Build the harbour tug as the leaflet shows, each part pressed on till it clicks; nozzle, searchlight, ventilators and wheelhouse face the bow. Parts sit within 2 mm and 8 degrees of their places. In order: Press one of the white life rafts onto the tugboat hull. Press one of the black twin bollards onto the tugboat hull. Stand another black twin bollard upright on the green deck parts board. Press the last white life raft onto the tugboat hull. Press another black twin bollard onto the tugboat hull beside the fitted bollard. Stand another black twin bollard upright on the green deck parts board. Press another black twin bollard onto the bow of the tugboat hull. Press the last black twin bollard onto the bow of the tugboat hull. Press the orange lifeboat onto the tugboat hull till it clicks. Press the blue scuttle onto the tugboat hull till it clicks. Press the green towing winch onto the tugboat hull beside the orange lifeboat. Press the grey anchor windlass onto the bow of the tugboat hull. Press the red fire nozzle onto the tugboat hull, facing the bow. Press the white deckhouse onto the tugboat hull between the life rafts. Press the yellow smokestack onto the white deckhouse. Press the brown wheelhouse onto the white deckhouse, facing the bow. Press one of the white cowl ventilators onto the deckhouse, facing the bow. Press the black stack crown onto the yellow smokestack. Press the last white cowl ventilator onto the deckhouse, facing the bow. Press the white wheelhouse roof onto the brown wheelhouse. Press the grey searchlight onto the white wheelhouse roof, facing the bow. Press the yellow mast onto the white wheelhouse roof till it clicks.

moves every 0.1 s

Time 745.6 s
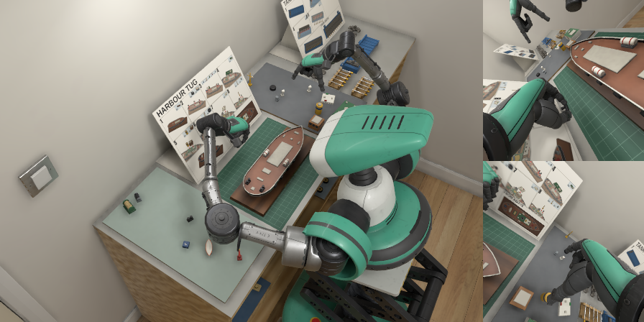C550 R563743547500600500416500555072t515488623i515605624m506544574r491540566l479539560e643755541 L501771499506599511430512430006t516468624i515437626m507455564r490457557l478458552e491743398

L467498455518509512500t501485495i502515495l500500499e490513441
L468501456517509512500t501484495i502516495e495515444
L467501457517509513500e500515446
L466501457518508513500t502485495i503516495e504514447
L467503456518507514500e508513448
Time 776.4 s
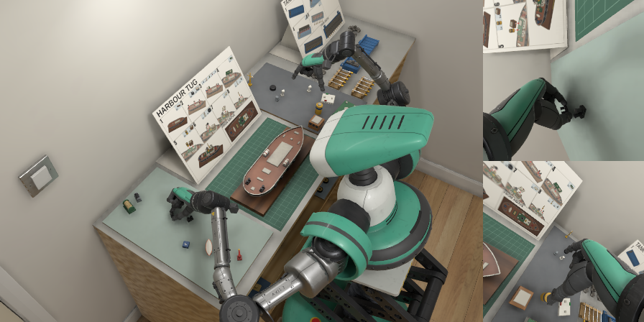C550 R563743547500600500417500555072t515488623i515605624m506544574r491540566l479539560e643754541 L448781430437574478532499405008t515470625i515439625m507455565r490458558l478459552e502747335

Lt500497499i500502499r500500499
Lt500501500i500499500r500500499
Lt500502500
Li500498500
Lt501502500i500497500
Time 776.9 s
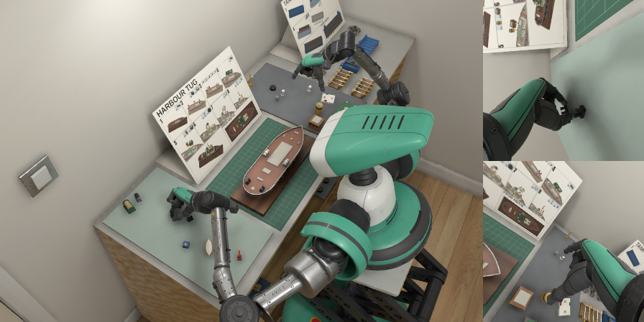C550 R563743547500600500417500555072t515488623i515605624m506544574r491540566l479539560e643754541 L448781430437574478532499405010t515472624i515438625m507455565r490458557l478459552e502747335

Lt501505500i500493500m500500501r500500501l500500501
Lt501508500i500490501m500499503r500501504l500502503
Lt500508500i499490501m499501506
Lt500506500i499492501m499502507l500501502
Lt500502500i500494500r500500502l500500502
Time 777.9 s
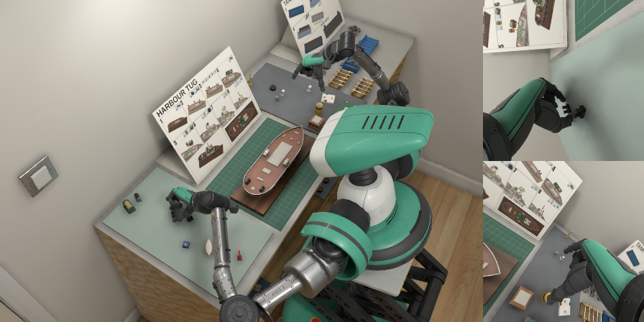C550 R563743547500600500417500555072t515488623i515605624m506544574r491540566l479539560e643754541 L448781430437574478532499405015t515474624i515431625m506457573r490460565l479461558e502747335

Lt501495499i501506499m500500497r500500497l501499497
L501498500t500503501i500498501m500500497r500500497l501499498
L503496501t499506501i499495501l500499498
L506493502t499506501i499494501m500499500r500499500l500500501
L508491502t500505501i499495501m500500503r500500502
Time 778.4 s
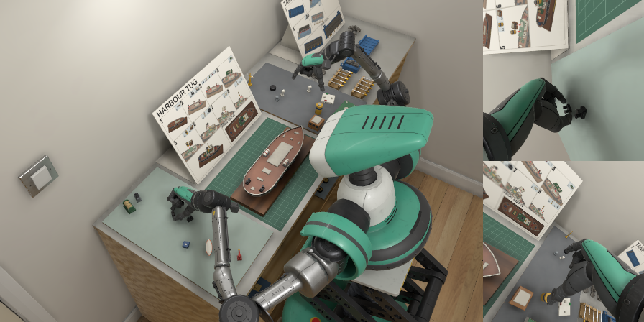C550 R563743547500600500417500555072t515488623i515605624m506544574r491540566l479539560e643754541 L449780431437574478532499405015t515474624i515432625m506457568r490459561l479460555e502747335

L509489503
L510488503m500500502r500500502l500500502
L505487501500500498500m500500502r500500502
L499487499501500496500m500500502r500500502l500500502
L493489498504499488500m500500502r500500502
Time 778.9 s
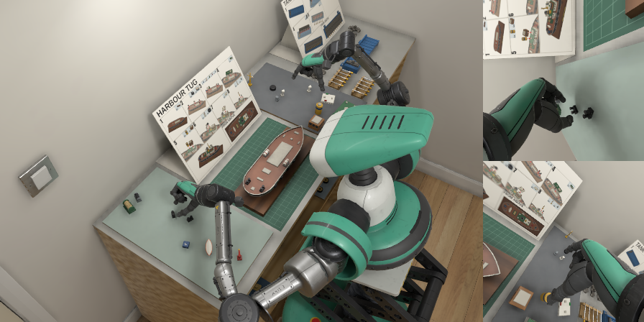C550 R563743547500600500417500555072t515488623i515605624m506544574r491540566l479539560e643754541 L452774432439576478532499405019t515477624i515429626m506457572r490459564l478460558e502745336

L492493497507499480500m500499502
L491494496509500475500l500501501
L491495496509500473500
L491496496509500473500
L491497497509500474500
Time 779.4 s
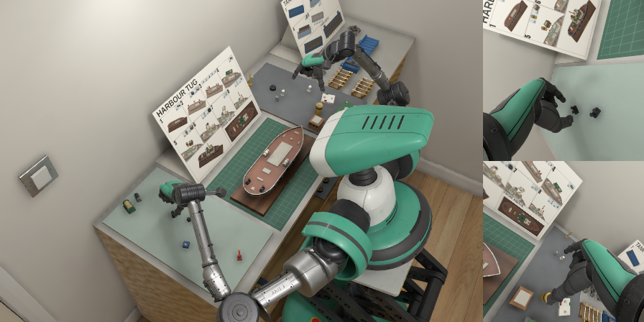C550 R563743547500600500417500555072t515488623i515605624m506544574r491540566l479539560e643754541 L449771430475596491532499405019t515477624i515429626m506456574r490459565l478461559e501744337

L490499496508499478500
L491500496506499483500e497498505
L494501497503500490500
hold
hold
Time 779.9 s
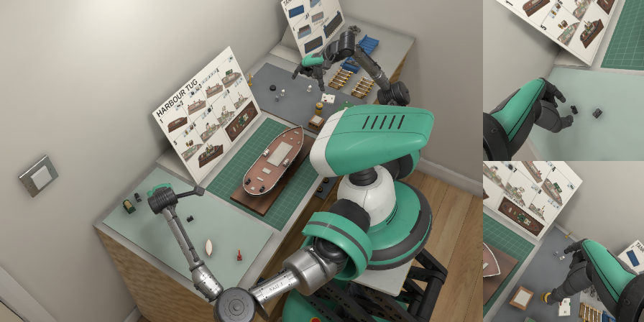C550 R563743547500600500417500555072t515488623i515605624m506544574r491540566l479539560e643754541 L447772429501600500532500405019t515477624i515429626m506456574r490459566l478461559e499744340

L500500500500500500500
hold
hold
hold
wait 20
L506495498500498500500t500496500i500504500
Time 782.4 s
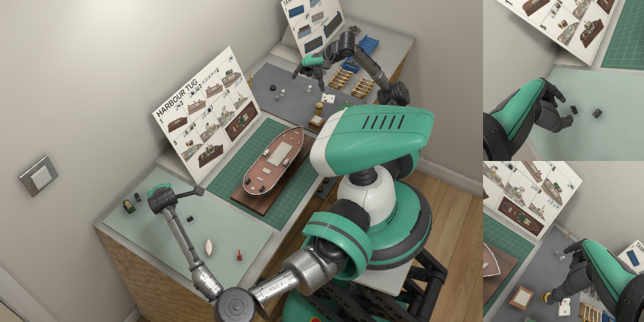C550 R563743547500600500417500555072t515488623i515605624m506544574r491540566l479539560e643754541 L447772429501600500532500405019t515477624i515429626m506456574r490459566l478461559e499744340

L514491496501495500500t500495499i501506499
L526493493502486501500t500498500i500503500
L533500491503478502500t500497499i500504499
L530508492503478502500t501493498i501508498m500500498r500500498l501500498
L521512495502485501500t500499500i500502500m500501500r500501500l501500500
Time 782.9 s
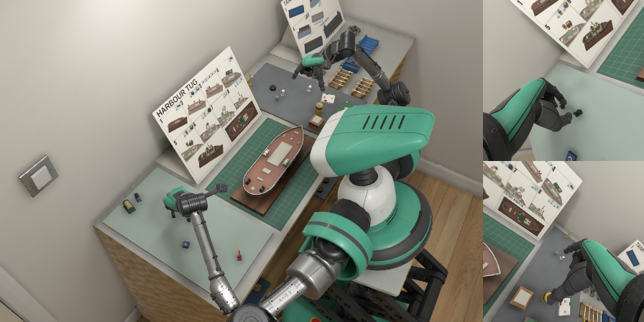C550 R563743547500600500417500555072t515488623i515605624m506544574r491540566l479539560e643754541 L460772426497600504557504418007t516470623i516438624m506456573r490459565l479461558e507744330

L510510498501493499500t500496499i500504499m500500499r500500499l501500499
Lt499504501i499495501m500500501r500500502l500500501
Ll500500501
L501499500500500500500
hold
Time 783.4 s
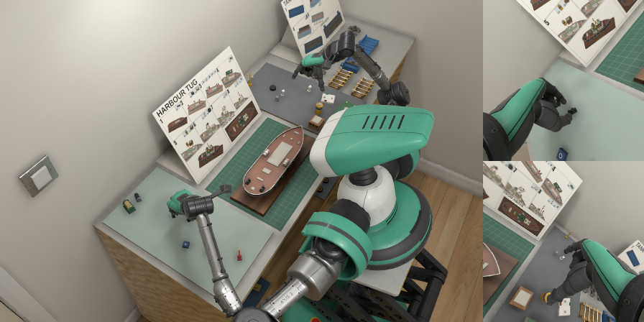C550 R563743547500600500417500555072t515488623i515605624m506544574r491540566l479539560e643754541 L461773426498600504560504420013t515473624i515434625m507456574r490460566l479461559e509744328

hold
hold
R501497500 L499501500
R501493499500500501500e503493498 Le501494500
R501488499e506486497 L500502500e502489499
R502484499e507481496 Le504484498
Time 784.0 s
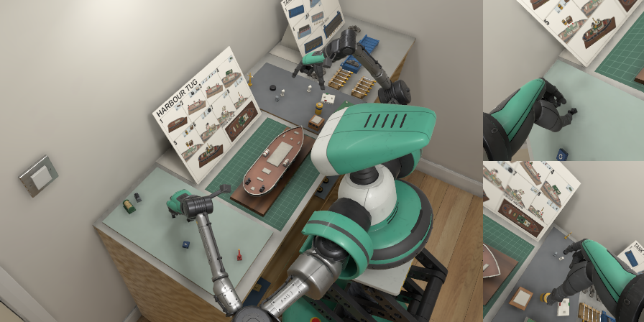C550 R563740547499600500417499555072t515488623i515606624m506544574r491540566l479539560e644751541 L461773426498600504560504420013t515473624i515434625m507456574r490460566l479461560e509742328

R501483499e505480496 Le504483499
R500480499e505477496 Le504479499
R500480500501500500500e505476496 Le504478499
R500481500e503478496 L501501499e503480500
R499480500e502478496 Le504479500
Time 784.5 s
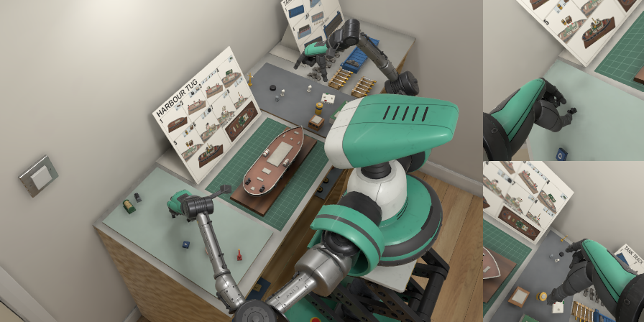C550 R564731547500600501416499555072t515488623i515605624m506544574r491540566l479539560e646740539 L461774426498600504560504420013t515473624i515434625m507456574r490460566l479461560e511732327

R499482500e502479496 L501499500e503479500
R500485500e502482497 Le502482501
R499488501e500487498 Le502487501
R499491501499500500500e500491498 L499499500
R499496501
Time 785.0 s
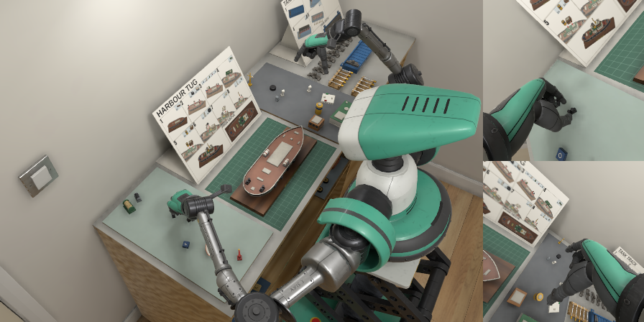C550 R563723547500600500416499555072t515488623i515606624m506544574r491540566l479539560e646732537 L461774426498600504560504420013t515473624i515434625m507456574r490460566l479461560e512724327

hold
hold
hold
hold
R500499499
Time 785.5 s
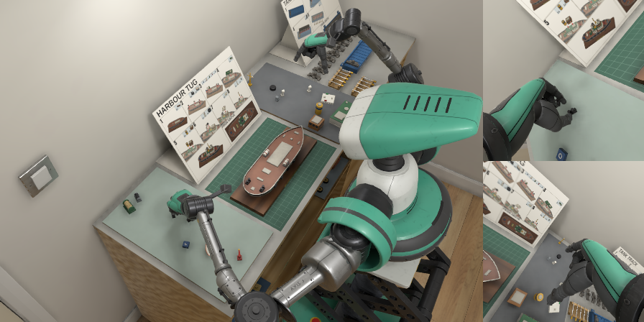C550 R563723547500600500416500555072t515488623i515606624m506544574r491540566l479539560e646732537 L461774426498600504560504420013t515473624i515434625m507456574r490460566l479461560e512723328

hold
hold
hold
L500503499t500497500i500503500
L500508499t500496500i500504500
L500512499i500504500
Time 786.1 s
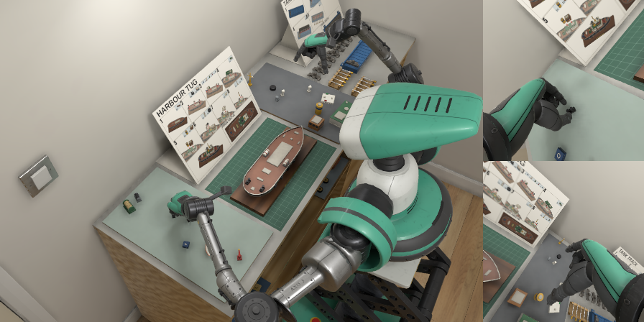C550 R563723547500600500416500555072t515488623i515605624m506544574r491540566l479539560e646732537 L461776426498600504560504420009t515470624i515437625m507456574r490460566l479461560e512724327

L500512500t500496500i500504500
L500509500i500504500
L500506500t500497500i501504500
L500503500t500497500i501505500
Lt500497500i501504500
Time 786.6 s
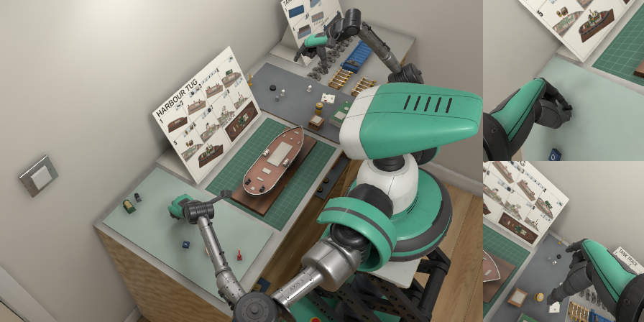C550 R563723547500600500416500555072t515488623i515606624m506544574r491540566l479539560e646732537 L461780426498600504560504420002t515466624i516442625m507456574r490460566l479461560e512724328

Lt500497500i500505500
Lt500497500i500505500
Lt500498500i500501500
Lt500496499i501504498r500500499
Lt500494498i501506497m500500497r500500497l500500498
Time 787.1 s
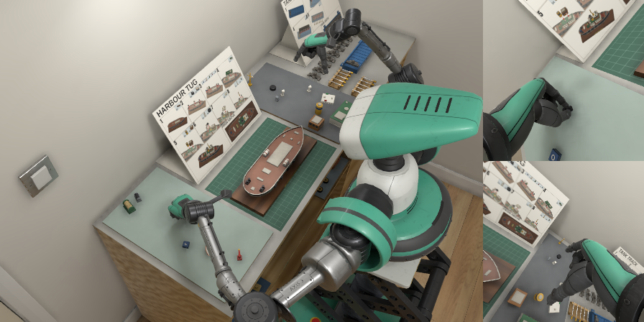C550 R563723547500600500416500555072t515488623i515606624m506544574r491540566l479539560e646732537 L461780426498600504560504420000t515464624i516446625m507456574r490460566l479461559e512724328

hold
Lt501493498i501507498m500500497r500500497l500500497
Lt501492498i501508498m500500497r500500497
Lt501491497i501509497m500500497l501499498
L501495501t501490497i502510497m500500497r500500497l501499498
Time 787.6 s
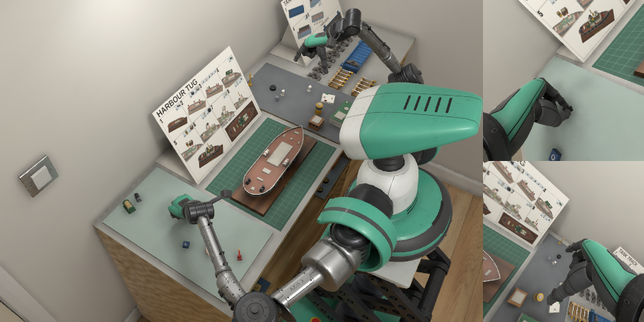C550 R563723547500600500416500555072t515488623i515606624m506544574r491540566l479539560e646732537 L461780426498600504560504420000t515463624i516447625m507456569r490460561l479460556e512724328

L502487501500499500500t501489496i502511496m500500497r500500497l501499498
L507477507500498500500t501488496i502512495m500500497l500500498
L516470516500497500500t502487496i502512495m500500497r500499497l500500498
L527468527500496500500
L536471536500495500500m500499498l500499498
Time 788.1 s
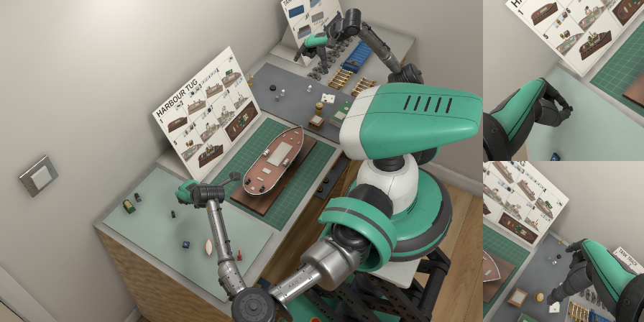C550 R563723547500600500416500555072t515488623i515606624m506544574r491540566l479539560e646732537 L469767434498600504564505423000t515462624i517448625m507456565r491459557l479460553e510723330

L542476542500494500500m500499498r499499499e480493532
L545482545500493500500e478492539
L546486546500493500500
L547490546500493500500r500499499l500499499
L547492546500493500500
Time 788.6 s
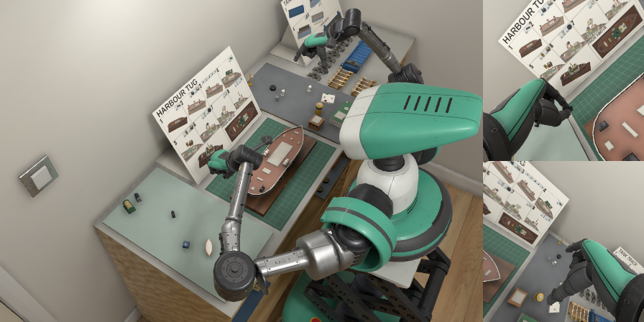C550 R563723547500600500416500555072t515488623i515606624m506544574r491540566l479539560e646732537 L492759457497600503573505432000t515462624i517448625m507455563r490458556l478458551e500720350

L546494546500493500500e487493564
L546496546500493500500e493491568
L547498546500493500500e499493570
L547500546500493500500e506495572
L547501547500493500500e513496571
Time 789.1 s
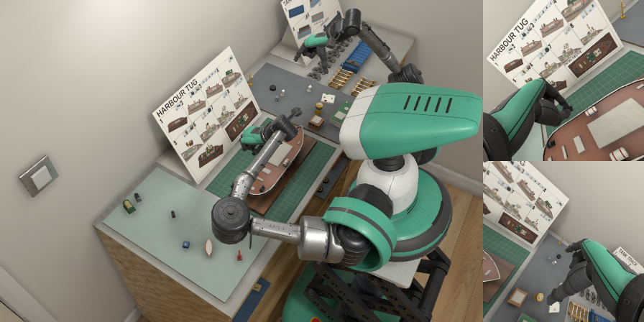C550 R563723547500600500417500555072t515488623i515606624m506544574r491540566l479539560e646732537 L513758479496600503580505441000t515462624i517448625m507455563r490457556l478458551e497717385

L546502546501493500500e520498568
L546503546501494500500e526499564
L543506541500494500500e529501557
L537508536500495500500e529502547
L528509527e524503534
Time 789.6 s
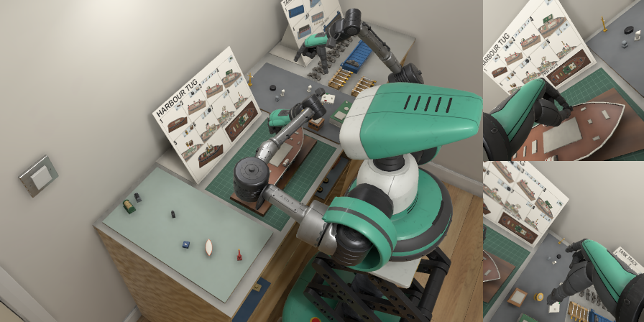C550 R563723547500600500416500555072t515488623i515606624m506544574r491540566l479539560e646732537 L536761502495600502587505451000t515462624i517448625m507455563r490457556l478458551e509717416

L518509518501499500500
L510508509501499500500
hold
hold
hold
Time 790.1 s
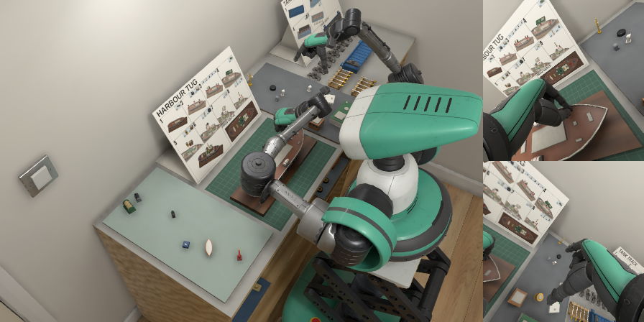C550 R563723547500600500416500555072t515488623i515605624m506544574r491540566l479539560e646732537 L540763506495600503587506452000t515462624i517448625m507455563r490457556l478458551e514718422

hold
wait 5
Lt503487496
hold
hold
hold
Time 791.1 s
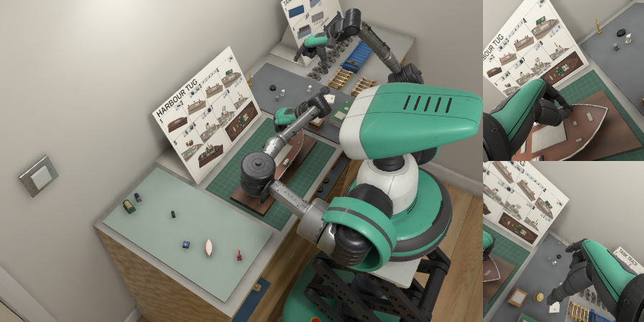C550 R563723547500600500416500555072t515488623i515606624m506544574r491540566l479539560e646732537 L540763506495600503587506452000t516462624i517448625m507455563r490457556l478458551e514718422

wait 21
Lt503487495i501511496
hold
hold
hold
L500501500499498501500
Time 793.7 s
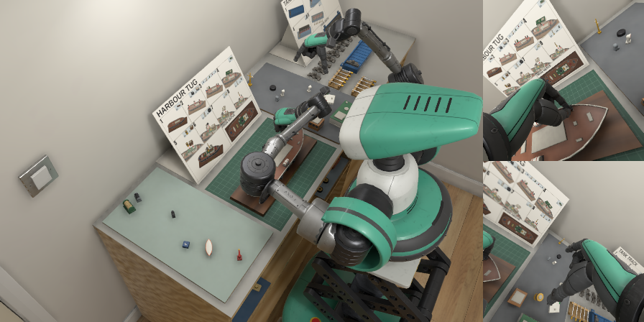C550 R563723547500600500416500555072t515488623i515606624m506544574r491540566l479539560e646732537 L540763506495600503587506452000t516461624i516447626m507455563r490457556l478458551e514718422

L501503500499497502500
L501504500
L501505500
L500505500
L500505500
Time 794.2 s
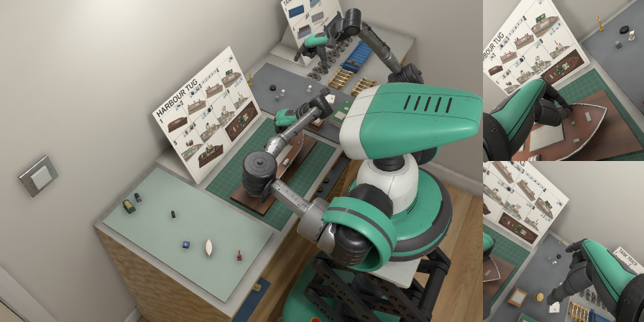C550 R563723547500600500416500555072t515488623i515606624m506544574r491540566l479539560e646732537 L540765506493600502589507454000t516461624i516447626m507455563r490457556l478458551e515719423

L500506500
L500507500499500500500
L500510500
L500512500
hold
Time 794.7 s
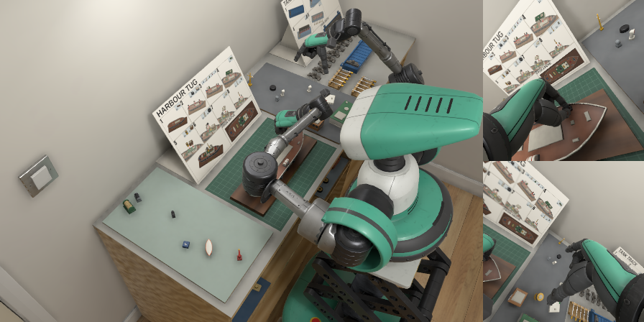C550 R563723547499600500416499555072t515488623i515606624m506544574r491540566l479539560e646732537 L540766506493600502589507454000t516461624i516447626m507455563r490457556l478458551e515719423

L500511500t501489496i503513495
hold
hold
L501507501t500494499i500506498
L501504501t499500500i499500500
